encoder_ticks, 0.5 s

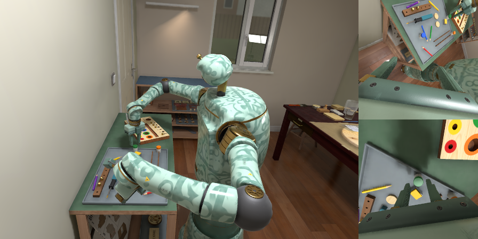R joints 102 50 -108 106 -119 88 -99, 479 -252 68, 1 -1 -100, -78 -63 0, 40. L joints 117 80 -105 110 151 -86 8, 425 297 220, 2 -60 -80, -68 -59 43, 105. Torso joints 298. Base. Camera 367 873 735, -11 -90 -41, -99 10 6
3203,2616,814,3249,692,3047,926,40,3375,2954,858,3305,3770,1069,2143,105,298,0,0,2048

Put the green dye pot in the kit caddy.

3194,2609,796,3242,693,3018,939,40,3374,2953,857,3305,3770,1070,2142,105,299,0,0,2048
